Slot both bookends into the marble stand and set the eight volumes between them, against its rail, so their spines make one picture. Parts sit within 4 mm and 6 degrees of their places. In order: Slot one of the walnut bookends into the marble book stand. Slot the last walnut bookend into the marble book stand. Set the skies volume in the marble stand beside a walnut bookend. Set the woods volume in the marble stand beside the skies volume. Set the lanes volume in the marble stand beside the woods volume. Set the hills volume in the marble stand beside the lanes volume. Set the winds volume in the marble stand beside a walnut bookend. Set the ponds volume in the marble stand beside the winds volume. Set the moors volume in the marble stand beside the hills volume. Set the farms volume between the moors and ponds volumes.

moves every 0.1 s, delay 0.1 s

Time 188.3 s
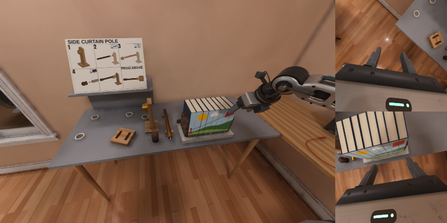C537 R580579355491586550598500517080e625534267 L383565270470587540579500561054e380540182 E483537

hold
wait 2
R500501500
hold
hold
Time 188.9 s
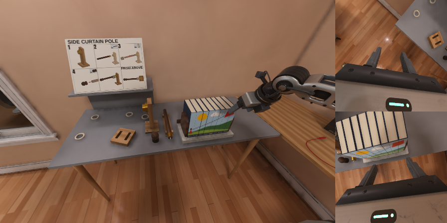C537 R580579355491586550598500517080e625534268 L383565270470587540579500561054e380540182 E483537

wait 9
R500500501
hold
R500500500
hold
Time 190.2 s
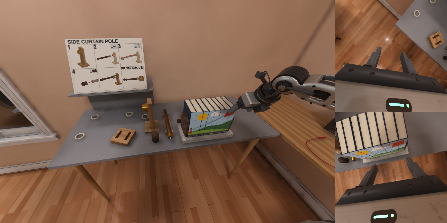C537 R580579355491586550598500517080e625534268 L383565270470587540579500561054e380540182 E483537

done
